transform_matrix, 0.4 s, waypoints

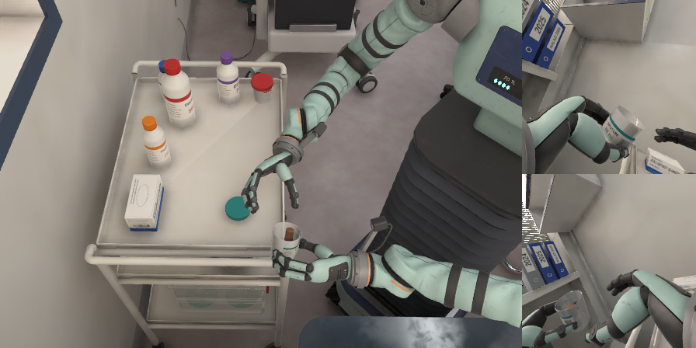R 489 -221 975, 56 80 -21, 83 -52 21, 66, tips 12 0 104, 18 78 105, 3 79 105. L 539 -143 970, 17 -96 -24, -93 -7 -37, 38, tips 13 -11 104, 17 -61 105, 3 -61 105. Camera 820 82 1711, -40 -41 -82, -72 70 0
right matrix: -0.054 0.827 0.560 0.489 0.293 -0.523 0.801 -0.221 0.955 0.207 -0.214 0.975; gripper: 0.066; thumb: 0.012 0.000 0.104; index: 0.018 0.078 0.105; middle: 0.003 0.079 0.105
left matrix: -0.340 -0.926 0.166 0.539 -0.287 -0.066 -0.956 -0.143 0.896 -0.372 -0.244 0.970; gripper: 0.038; thumb: 0.013 -0.011 0.104; index: 0.017 -0.061 0.105; middle: 0.003 -0.061 0.105

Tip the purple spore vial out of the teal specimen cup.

right matrix: -0.124 0.786 0.605 0.524 0.136 -0.591 0.795 -0.162 0.983 0.181 -0.034 0.987; thumb: 0.013 -0.001 0.104
left matrix: -0.339 -0.926 0.166 0.539 -0.286 -0.066 -0.956 -0.143 0.896 -0.372 -0.243 0.969; gripper: 0.023; thumb: 0.015 -0.043 0.095; index: 0.017 -0.040 0.098; middle: 0.003 -0.050 0.102
